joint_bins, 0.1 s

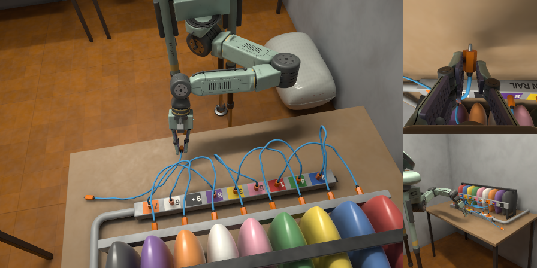R joints -47 96 79 138 -77 -86 94, 619 -157 87, 42 -14 -90, 13 99 -9, 17. Torso joints 600. Base. Camera 1200 -120 1078, -53 4 -85, 16 99 -5

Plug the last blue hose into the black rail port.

118 122 138 132 162 142 134 0 128 128 128 128
